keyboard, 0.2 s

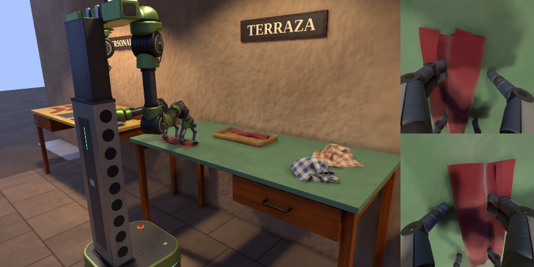R -97 536 1802, 0 100 0, -71 0 -70, 72, tips 0 -45 145, 12 44 147, -12 44 147. L -217 535 1915, -1 100 1, 66 0 75, 73, tips 0 46 145, 12 -45 146, -12 -44 146. Base. Camera 1355, -1 26 96, 100 4 0

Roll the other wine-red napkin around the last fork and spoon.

R> f1 L> f2 x1
